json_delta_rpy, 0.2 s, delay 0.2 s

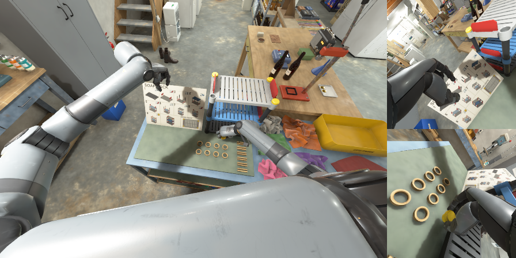R 494 -280 69, 23 -7 -97, 31 95 0, 26, tips 16 24 123, 25 67 125, 6 66 124, -13 40 63. L 652 49 412, 2 1 -100, -80 60 -1, 19, tips 17 -22 124, 26 -71 125, 6 -44 75, -13 -40 66. Base. Head -10 59. Camera 118 -12 856, 51 -9 -86, -17 -99 0

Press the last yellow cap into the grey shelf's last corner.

{"right": {"position": {"x": -2.5, "y": 10.9, "z": 46.1}, "rotation": {"roll": -0.1, "pitch": -0.1, "yaw": -1.7}, "grip": 0.12, "thumb": {"thumb_x": -0.5, "thumb_y": 0.4, "thumb_z": -1.0}, "ring": {"ring_x": 0.0, "ring_y": 0.5, "ring_z": -1.5}}}
